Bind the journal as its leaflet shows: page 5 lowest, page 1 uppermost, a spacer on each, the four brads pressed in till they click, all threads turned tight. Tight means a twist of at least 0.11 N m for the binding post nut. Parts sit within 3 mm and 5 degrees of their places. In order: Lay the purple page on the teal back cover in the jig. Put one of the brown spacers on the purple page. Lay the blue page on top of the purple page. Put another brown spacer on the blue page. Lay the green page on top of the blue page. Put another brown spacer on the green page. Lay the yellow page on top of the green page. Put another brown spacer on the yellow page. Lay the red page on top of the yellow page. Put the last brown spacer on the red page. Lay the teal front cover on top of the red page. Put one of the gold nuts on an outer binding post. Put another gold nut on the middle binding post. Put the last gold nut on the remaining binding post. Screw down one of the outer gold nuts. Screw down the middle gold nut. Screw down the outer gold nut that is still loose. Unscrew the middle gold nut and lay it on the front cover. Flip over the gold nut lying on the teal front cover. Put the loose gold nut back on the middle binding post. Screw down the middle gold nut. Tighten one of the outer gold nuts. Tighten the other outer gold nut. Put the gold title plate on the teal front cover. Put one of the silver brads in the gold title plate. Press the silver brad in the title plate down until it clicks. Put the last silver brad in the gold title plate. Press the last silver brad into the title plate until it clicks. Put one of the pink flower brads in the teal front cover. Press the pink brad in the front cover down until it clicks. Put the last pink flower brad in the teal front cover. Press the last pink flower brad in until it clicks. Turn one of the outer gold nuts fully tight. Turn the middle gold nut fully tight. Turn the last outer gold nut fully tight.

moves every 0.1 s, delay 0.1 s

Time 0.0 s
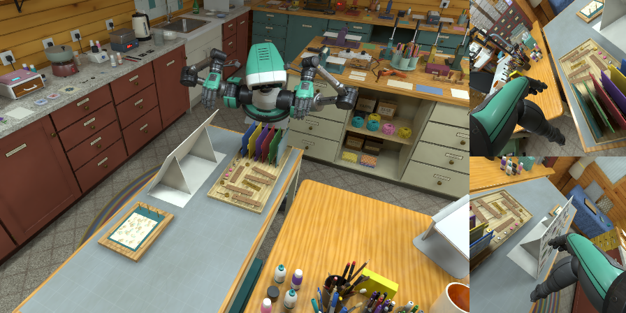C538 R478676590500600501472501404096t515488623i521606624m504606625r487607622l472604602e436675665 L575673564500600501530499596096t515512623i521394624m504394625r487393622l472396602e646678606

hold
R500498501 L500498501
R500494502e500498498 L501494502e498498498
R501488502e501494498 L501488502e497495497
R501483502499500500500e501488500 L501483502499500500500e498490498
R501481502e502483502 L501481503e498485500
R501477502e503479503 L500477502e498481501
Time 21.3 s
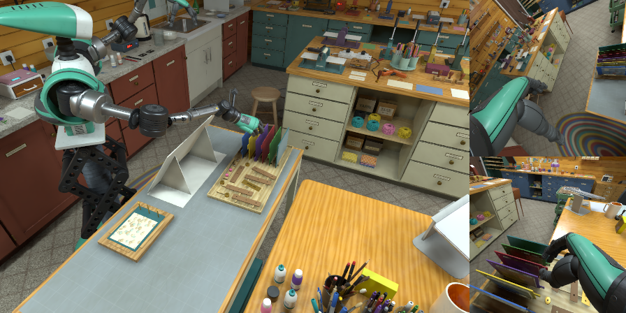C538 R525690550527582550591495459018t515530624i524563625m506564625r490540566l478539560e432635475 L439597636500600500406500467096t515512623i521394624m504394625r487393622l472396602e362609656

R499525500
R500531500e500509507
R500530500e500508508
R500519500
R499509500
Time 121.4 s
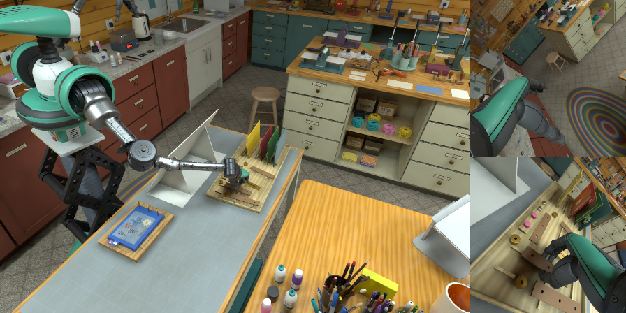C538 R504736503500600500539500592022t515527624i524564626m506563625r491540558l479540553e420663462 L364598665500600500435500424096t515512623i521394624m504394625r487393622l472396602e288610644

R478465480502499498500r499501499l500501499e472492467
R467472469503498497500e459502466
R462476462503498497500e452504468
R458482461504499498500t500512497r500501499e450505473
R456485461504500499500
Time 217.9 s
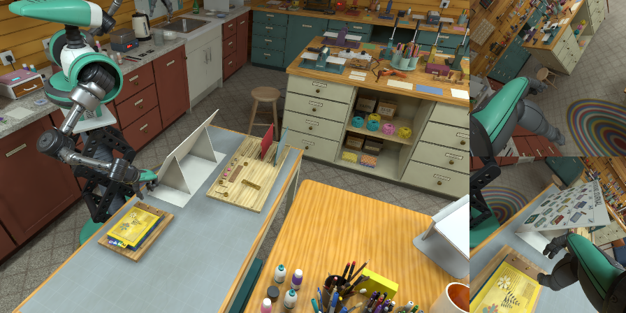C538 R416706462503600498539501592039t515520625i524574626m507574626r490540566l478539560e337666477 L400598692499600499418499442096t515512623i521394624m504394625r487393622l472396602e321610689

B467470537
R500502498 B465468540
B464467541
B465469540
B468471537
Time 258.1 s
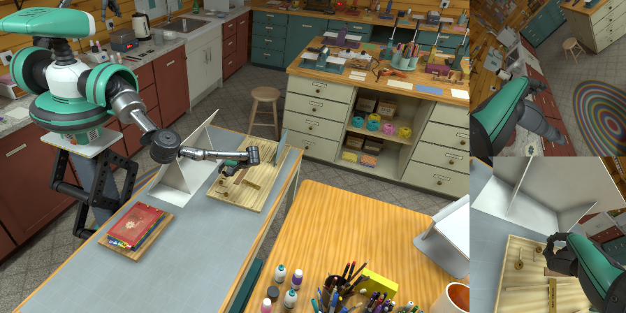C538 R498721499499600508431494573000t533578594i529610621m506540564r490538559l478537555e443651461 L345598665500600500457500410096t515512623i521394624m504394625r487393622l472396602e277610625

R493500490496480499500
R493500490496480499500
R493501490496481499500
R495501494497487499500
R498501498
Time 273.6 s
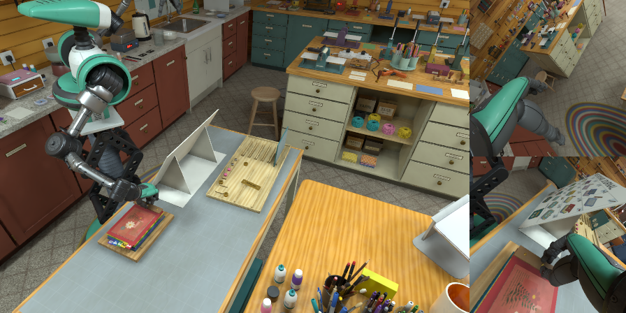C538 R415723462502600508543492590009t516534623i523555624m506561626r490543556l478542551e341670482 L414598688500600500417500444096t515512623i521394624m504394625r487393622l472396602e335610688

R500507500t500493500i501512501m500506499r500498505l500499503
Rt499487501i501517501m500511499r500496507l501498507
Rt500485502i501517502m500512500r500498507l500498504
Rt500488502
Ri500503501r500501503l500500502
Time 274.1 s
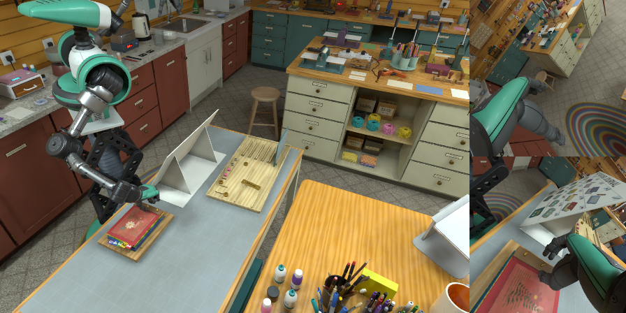C538 R415724462502600508543492590031t515525624i524571625m506571625r490540563l478540557e341671483 L414598688500600500417500444096t515512623i521394624m504394625r487393622l472396602e335610688

Rr500500502
Rt499494500i500499500
Rl501500501
Rt499495500
Rl501500501
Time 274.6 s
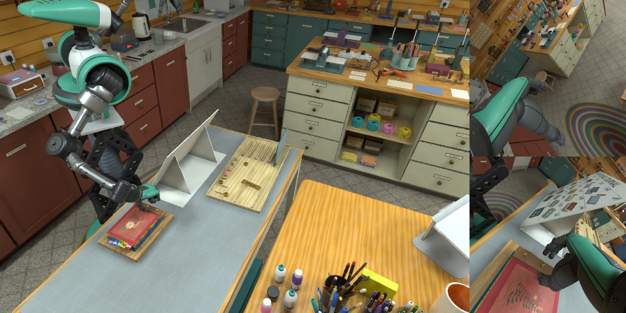C538 R415724462502600507543492590039t515520624i524574626m506574625r490540566l479539559e341671483 L414598688500600500417500444096t515512623i521394624m504394625r487393622l472396602e335610688

R499502499
Rt500496501
hold
Rt500496501
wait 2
R503482497502502500500t500504500i500494500m500495500
R508462494505503500500t500510500m500489500
R518450490509506501500t500506500i500494500
R526452487513508502500t500505500i500494500m500495500
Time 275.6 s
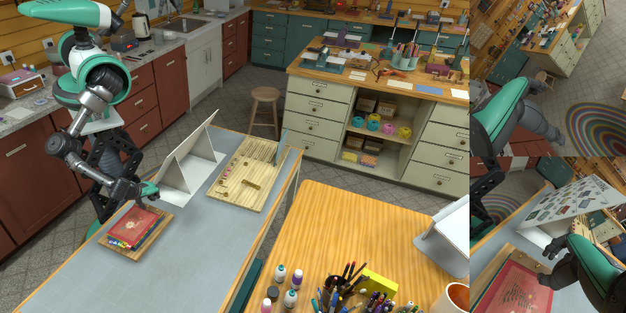C538 R417717461502599510545490589031t515523625i524569626m506569625r490540566l479539559e342669481 L414598688500600500417500444096t515512623i521394624m504394625r487393622l472396602e335610688

R533454485516510503500t500502499i500498499m500500499
R536458484518511504500t501508498i499496499m500498499r500501498l500500499
R538462485518511504500t500501500i500499500m500500501r500501500l500499500
R539466486517511504500t500503499i500497500m500499500r500500499
R540469488517511504500t500506498i500496499m500497499r500500497l500500498
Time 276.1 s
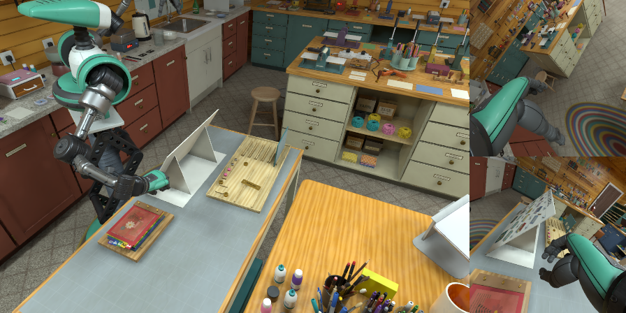C538 R432694456501593536560471575017t516531624i523563625m506563625r490541565l479539559e357665470 L414598688500600500417500444096t515512623i521394624m504394625r487393622l472396602e335610688

R542471490517511505500t500499500i500501500m500499500r500500501l500501500
R545473493517511505500t500502500i500499500m500499500r500500501
R547475495516511506500t500505499i500498499m500498499r500501498l500501498e538486490
R550478498516511506500t500498501i500501500m500502500r500500501l500499501e537486493
R553481502515511506500m500502501l500499501
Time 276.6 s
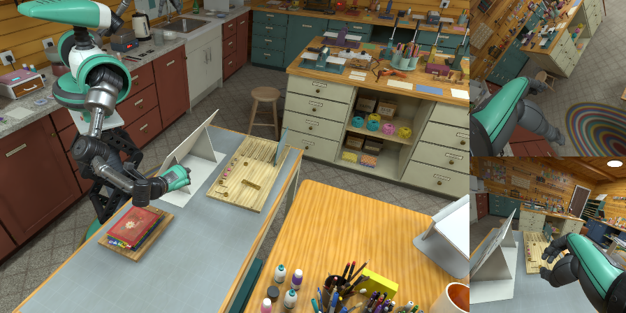C538 R451680452502580560573459554014t515533623i524562625m506562625r490540566l479540559e377660464 L414598688500600500417500444096t515512623i521394624m504394625r487393622l472396602e335610688

R555485507514511507500i500503501r500500502
R555488512513511507500
R554492517511511508500
R554495521510511508500e524496504
R552499526508510508500e520497505
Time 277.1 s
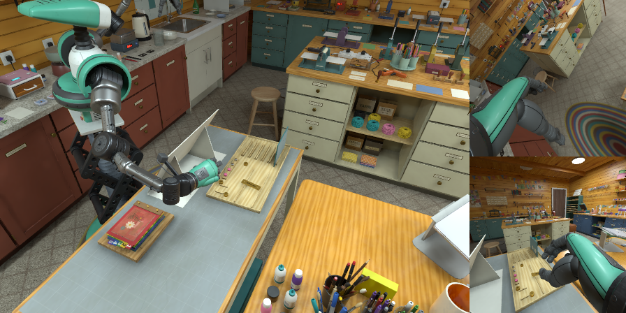C538 R481670457505562579587459526018t515531624i524563625m506563625r490541566l478539559e396656464 L414598688500600500417500444096t515512623i521394624m504394625r487393622l472396602e335610688

R550502530506510508500e517500506
R548505534504510507500e513502506
R547509537503510507500
R544511540502510508500
R541513542500510508500
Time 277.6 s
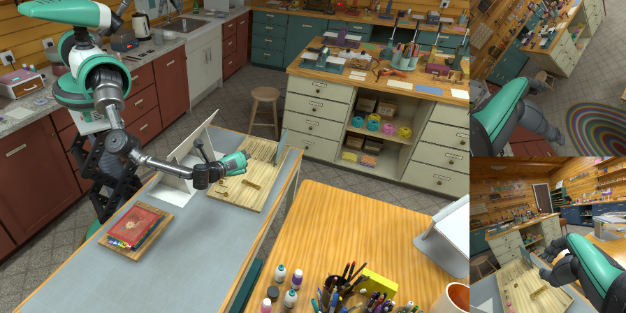C538 R506670473510554584595470508018t515531624i524563625m506563625r490541566l478539559e405656468 L414598688500600500417500444096t515512623i521394624m504394625r487393622l472396602e335610688

R539515543499510507500
R537517545499510507500e509497504
R535518547498511507500e511493502
R532520548497511507500e513489501
R531521549496510506500
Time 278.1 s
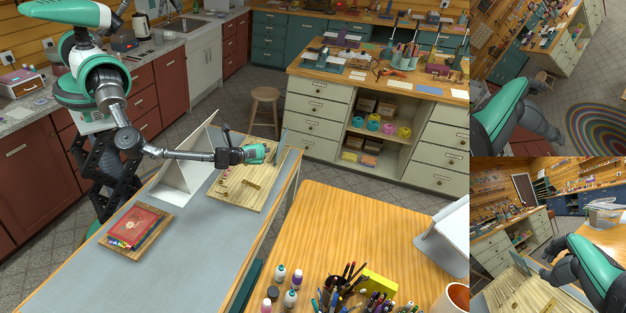C538 R525676494516555582598484492018t515531624i524564625m506563625r490541566l478539559e411655470 L414598688500600500417500444096t515512623i521394624m504394625r487393622l472396602e335610688

R529523550496510506500
R528524549495511506500e524484510
R526527548495511507500e526493517
R524529547495510506500e525503523
R522532548495510505500e526513530
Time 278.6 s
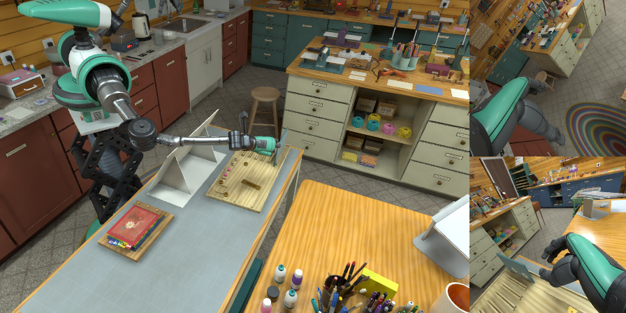C538 R539687518523563574597495475018t515531624i524564625m506563625r490541566l478539559e422649475 L414597688500600500417500444096t515512623i521394624m504394625r487393622l472396602e335610688

R521535547494510505500e524517535
R519533546495509504500e522518539
R512523532496506503500
R505510516498502501500
hold
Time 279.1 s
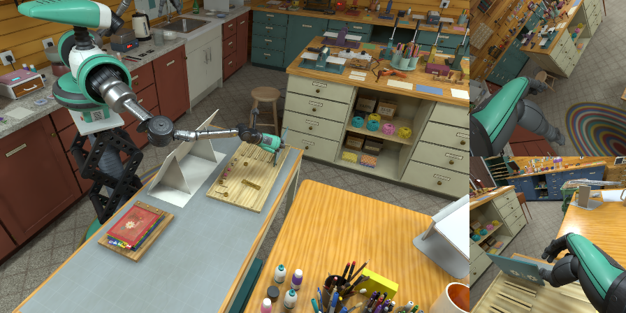C538 R549701538528570566592501461018t515531624i524563625m506563625r490541566l478539559e432657492 L414598688500600500417500444096t515512623i521394624m504394625r487393622l472396602e335610688

hold
hold
hold
R500502502
R500502502
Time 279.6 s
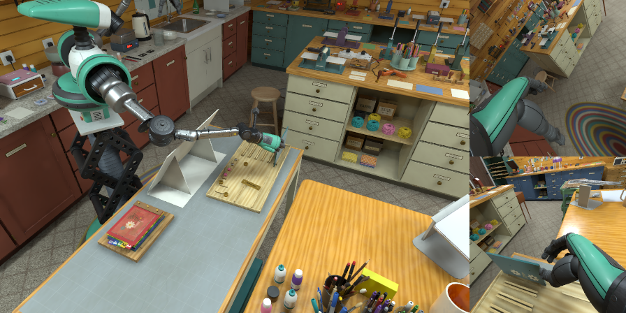C538 R549702539528571565592500461018t515531624i524563625m506563625r490541566l478539559e432657493 L414598688500600500417500444096t515512623i521394624m504394625r487393622l472396602e335610688

hold
hold
hold
hold
Re503490495
Re504484493
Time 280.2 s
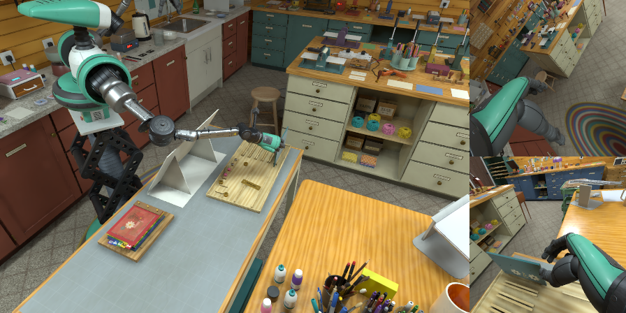C538 R549702539528571565592500461018t515531624i524563625m506563625r490541566l478539559e432657493 L414598688500600500417500444096t515512623i521394624m504394625r487393622l472396602e335610688

Re505482493
Re504484495
R500500499e504485496
Re505486497
hold
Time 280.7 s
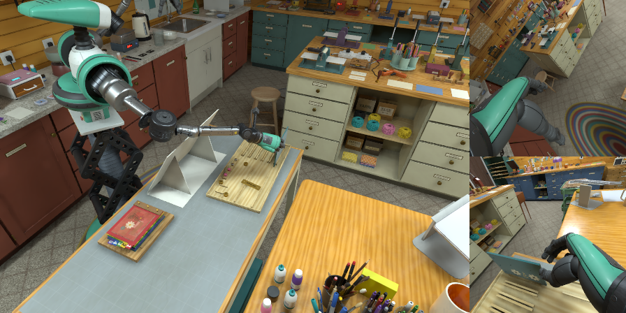C538 R549702539528571565592500461018t515531624i524563625m506563625r490541566l478539559e435650491 L414598688500600500417500444096t515512623i521394624m504394625r487393622l472396602e335610688

hold
hold
R506509505501500503500
R511516511503500506500e513506526
R511518516503500506500
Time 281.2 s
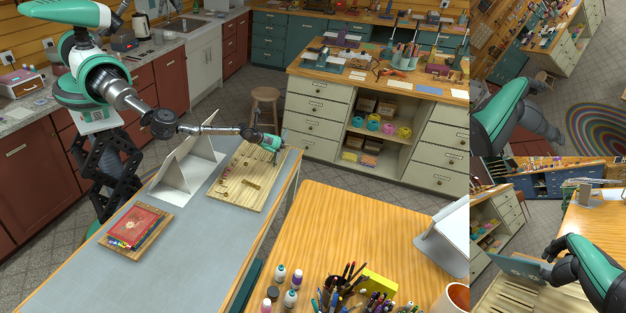C538 R550703540526571566592503461018t515531624i524563625m506563625r490541566l478539559e436649492 L414598688500600500417500444096t515512623i521394624m504394625r487393622l472396602e336610688

R509514513
R505514512
R504512510
R503508507
R502504502
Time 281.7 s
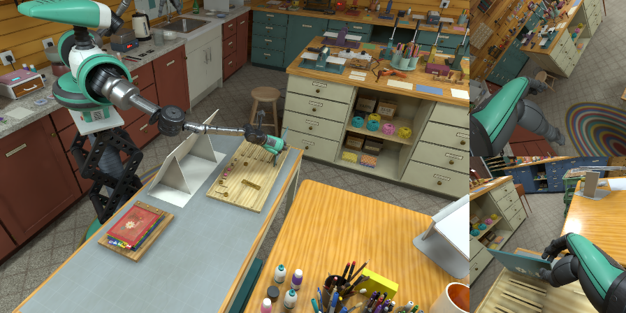C538 R553710547523570567592507461018t515531624i524563625m506563625r490541566l478539559e440653504 L414598688500600500417500444096t515512623i521394624m504394625r487393622l472396602e335610688

hold
Rt500502500i500498500m500497500
Rt500504500i500496500m500495500
Rt500504500i500496500m500495500
Rt500504500i500496500m500495500
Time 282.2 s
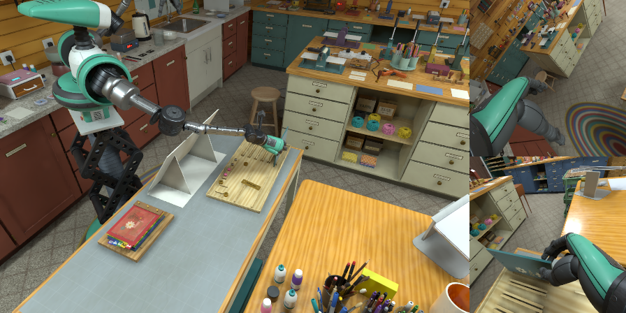C538 R553710547523570567592507461012t515533624i524561625m506560625r490541566l478539559e440653505 L414598688500600500417500444096t515512623i521394624m504394625r487393622l472396602e335610688

Rt500504500i500496500m500495500
Rt500504500i500496500m500495500
Rt500504500i500495500m500495500
Rt500499500i500495500m500500499
Ri500495500m500500499
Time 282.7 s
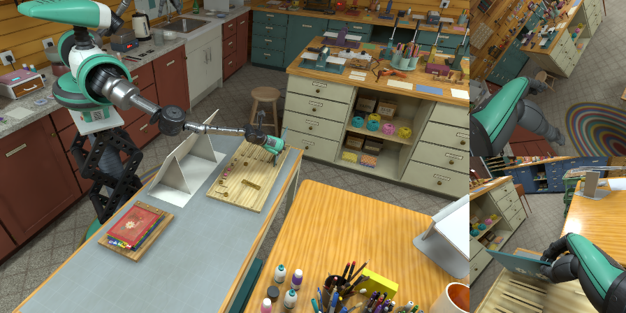C538 R553710547523570567592507461003t515537625i524555625m506554626r490541566l478539559e440653505 L414598688500600500417500444096t515512623i521394624m504394625r487393622l472396602e335610688

Rt502521492i498492496m499490495r500500499l501500499
Rt505540479i496484491m498481489r500500497l501500497
Rt508551465i494478486m497475484
Rt508548466r500500497l501500497
Rm497476484r500500497l501501497
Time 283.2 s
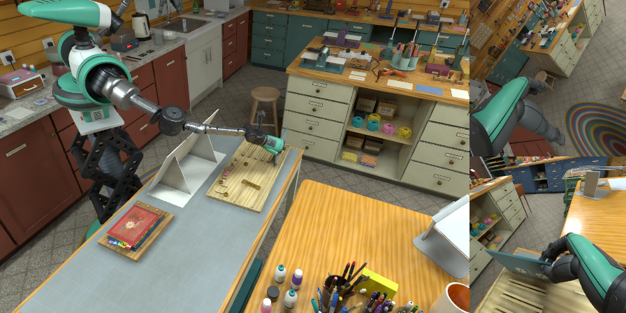C538 R553711547523570567592507461000t516539624i526552624m507552624r490541564l479539557e440653505 L414598688500600500417500444096t515512623i521394624m504394625r487393622l472396602e335610688

R500501500t508547467
Ri494477487r500500497l500500498
Rm497475483l500500498
Rr500501497
hold
Rr499501498l500501499
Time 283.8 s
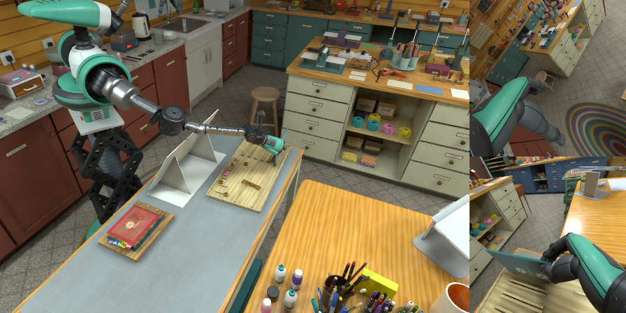C538 R553710547523570567592507461000t515539624i523552625m506553625r490541558l479540553e440653505 L414598688500600500417500444096t515512623i521394624m504394625r487393622l472396602e335610688

R500501499
hold
Rr500501499l500501499
R500501499
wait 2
Rt504527488i497488495m499486493
Rt501500500i500499500m500499500
Rt500499500i500501500m501501500
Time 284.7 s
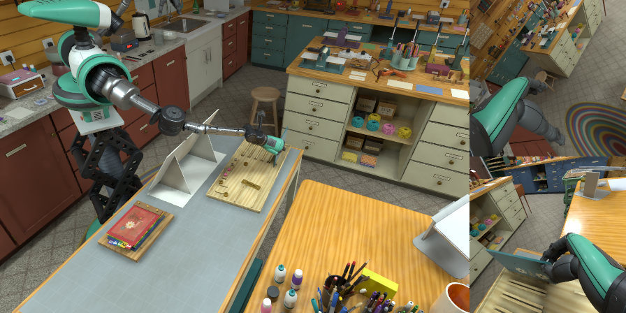C538 R553710547523570567592507461000t514539624i523553625m502553625r490542556l478541551e440653505 L414598688500600500417500444096t515512623i521394624m504394625r487393622l472396602e335610688

Rt501499500i500502500
Rt500500499i500502499m501502499
R501501500t500499499i500503499m501503499
Rt500496500i500505500m501506500r500500503l500499503
Ri500505501r500499504
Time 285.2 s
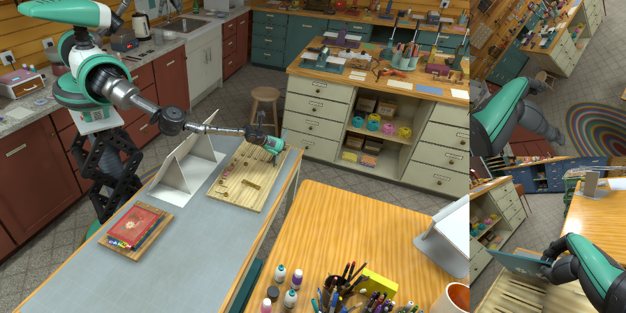C538 R553710547523570567592507461006t515536624i524556624m506557624r490542556l478541551e440653505 L414598688500600500417500444096t515512623i521394624m504394625r487393622l472396602e335610688

Rt500498501r500497504l501498504
Rr500499505l501499504
R500503499r500500504l500500503
R500505499r500501503l500500503
R500506499t500506500i500496500m500496500r500500503l500500503
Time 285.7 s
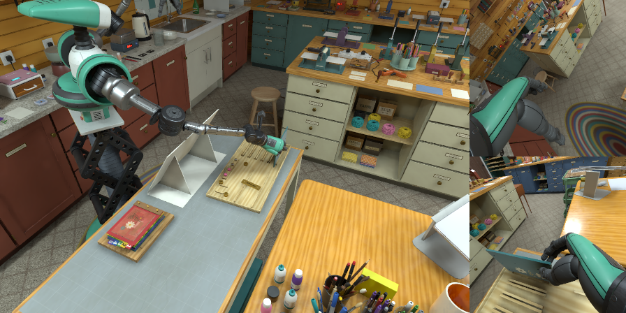C538 R553711547523570567592507461013t515533625i524560625m507561625r490541564l478540557e440653505 L414598688500600500417500444096t515512623i521394624m504394625r487393622l472396602e335610688

hold
Rt500506500i500495500m500495500
Rt500505500i500495500m500495500
Rt500501500i500495500m500495500
Rt501511496i499495498m499496498
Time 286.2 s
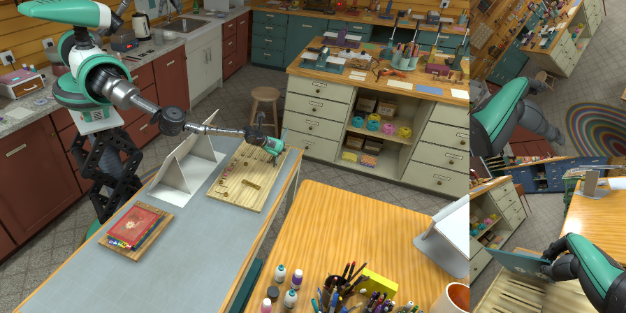C538 R553712547523570567592507461002t515538625i524555626m507555626r490540566l478540560e440654505 L414598688500600500417500444096t515512623i521394624m504394625r487393622l472396602e335610688

Rt504532484i497487493m498488492r500500497l501500498
Rt507547469i495479488m498480486
Rt509549465i494476486m499477484r500500497l501500497
Rt509547466i494475486r500500497
Rr500500497l500500498
Rr500500497l500500498
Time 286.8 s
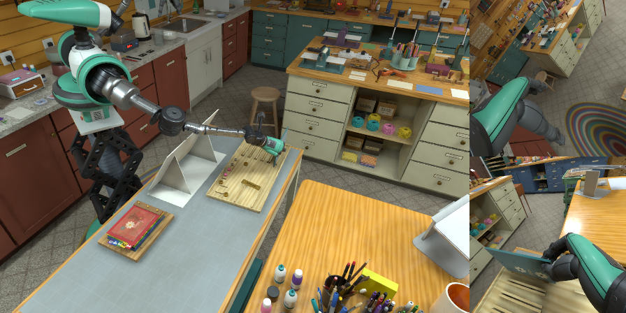C538 R553712547523570567592507461000t515541624i524554625m506555624r490540562l479540556e440654505 L414598688500600500417500444096t515512623i521394624m504394625r487393622l472396602e335610688

Rr500500497l500500498
R500499500
R500490500r500501497l500501498
R500479499
R500466499
R499461500t508546467r499501499l500501498
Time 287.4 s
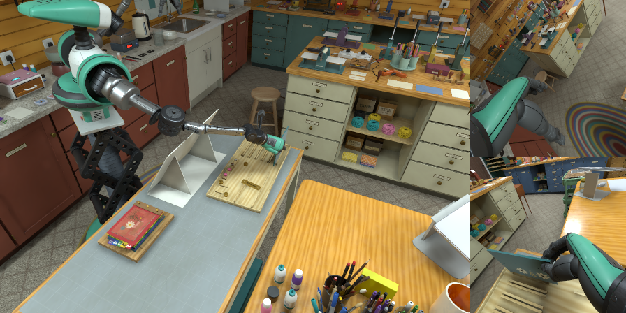C538 R554708547523570567592507461000t515541624i524554625m506554624r490541557l479540553e440652503 L414598688499600500417500444096t515512623i521394624m504394625r487393622l472396602e335610688

R500471500
R500488500
Rm499477486r500502499
hold
hold
